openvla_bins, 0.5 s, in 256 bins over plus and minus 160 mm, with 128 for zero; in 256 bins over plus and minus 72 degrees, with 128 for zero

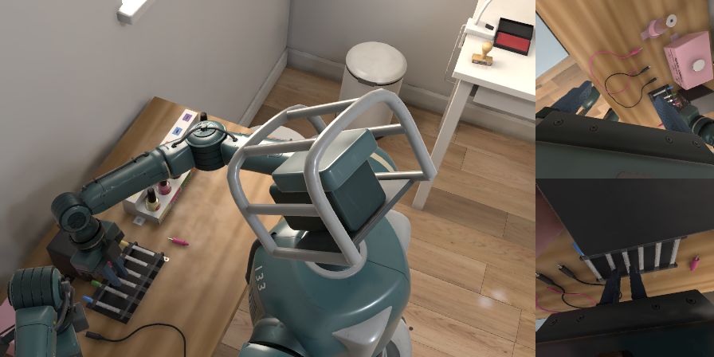R -318 207 1328, 27 69 67, 37 -72 59, 17. L -325 283 1022, -4 62 78, -42 -72 55, 110. Base. Camera 1234, 5 -62 -78

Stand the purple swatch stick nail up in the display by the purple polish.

132 140 148 128 129 128 39 128 128 128 128 128 128 255 128 128 128
